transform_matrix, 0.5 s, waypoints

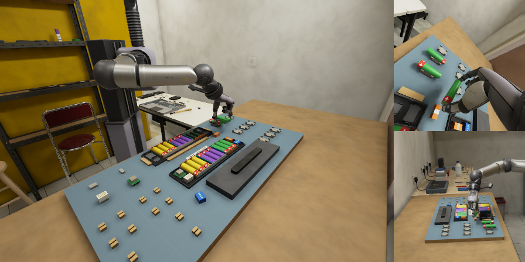R 468 -344 81, -1 -1 -100, 83 56 -1, 41, tips 13 3 105, 13 76 105, 5 37 53, -8 36 47. Base. Camera 420 -1004 350, -8 90 -44, 100 7 -4
matrix: -0.560 0.829 -0.010 0.468 0.829 0.560 -0.008 -0.344 -0.001 -0.013 -1.000 0.081; gripper: 0.041; thumb: 0.013 0.003 0.105; index: 0.013 0.076 0.105; middle: 0.005 0.037 0.053; ring: -0.008 0.036 0.047
base: 0.000 0.000 0.000

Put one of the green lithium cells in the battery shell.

matrix: -1.000 -0.011 -0.002 0.400 -0.011 1.000 0.002 -0.374 0.002 0.002 -1.000 0.082; gripper: 0.026; thumb: 0.013 0.015 0.105; index: 0.013 0.065 0.105; ring: -0.008 0.035 0.047
